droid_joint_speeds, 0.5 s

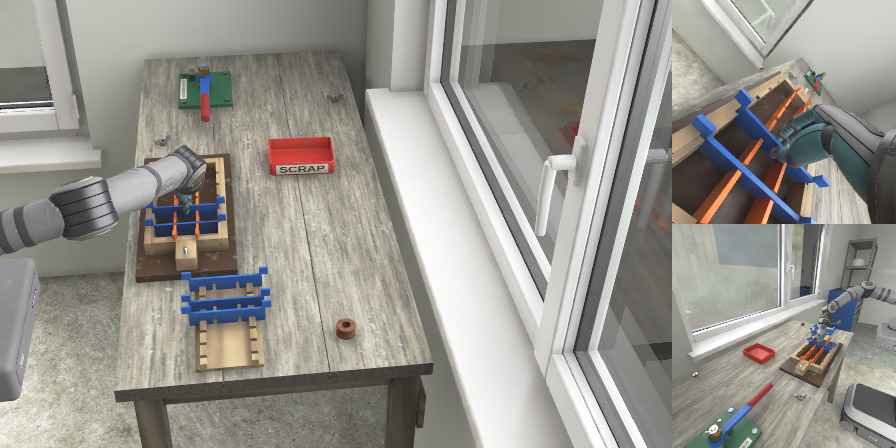R joints 5 73 64 80 -37 33 -46, 448 387 55, 1 8 -100, -3 100 8, 0, tips 13 32 104, 20 45 105, 5 45 106. Torso joints 531. Base. Camera 536 -1157 1151, 12 79 -60, 99 -14 1

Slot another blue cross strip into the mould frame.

[0.00, 0.07, 0.03, -0.02, -0.09, 0.00, 0.03, 0.99, 0.000, 0.000, 0.000, 0.000, 0.000, 0.000, 0.000, 0.000, 0.000, 0.001, 0.000, 0.000, 0.000]
